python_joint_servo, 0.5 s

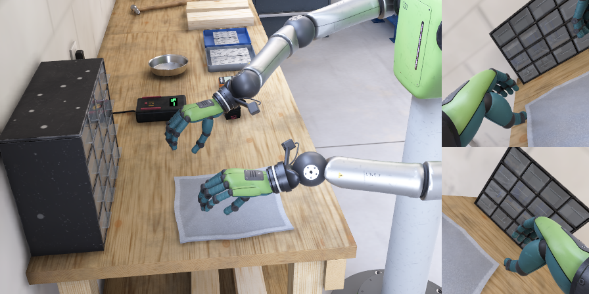R joints 77 -8 -87 49 20 -43 68, 751 173 105, 44 13 -89, 85 27 46, 46, tips 15 17 124, 21 77 125, 4 77 125, -12 79 122, -27 80 109. L joints 31 54 -30 87 37 -23 30, 693 400 86, 58 -12 -81, -81 0 -58, 47, tips 15 -16 125, 21 -77 125, 4 -78 125, -12 -78 122, -27 -80 109. Camera 755 1348 810, -7 -85 -52, -99 11 -4
right.servo_j([1.343, -0.132, -1.520, 0.856, 0.352, -0.752, 1.182])
right.gripper.move(0.046)
right.move_thumb(0.015, 0.017, 0.124)
right.move_index(0.021, 0.077, 0.125)
right.move_middle(0.004, 0.077, 0.125)
right.move_ring(-0.012, 0.079, 0.122)
right.move_little(-0.027, 0.080, 0.109)
left.servo_j([0.537, 0.950, -0.522, 1.525, 0.641, -0.405, 0.520])
left.gripper.move(0.047)
left.move_thumb(0.015, -0.016, 0.125)
left.move_index(0.021, -0.077, 0.125)
left.move_middle(0.004, -0.078, 0.125)
left.move_ring(-0.012, -0.078, 0.122)
left.move_little(-0.027, -0.080, 0.109)

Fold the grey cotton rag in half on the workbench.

right.servo_j([1.235, -0.225, -1.538, 0.674, 0.055, -0.634, 1.400])
right.move_thumb(0.015, 0.015, 0.124)
right.move_index(0.021, 0.078, 0.125)
right.move_ring(-0.012, 0.078, 0.122)
left.servo_j([0.883, 0.852, -0.886, 1.176, 1.014, -0.292, 0.124])
left.move_thumb(0.015, -0.015, 0.125)
left.move_index(0.021, -0.078, 0.125)
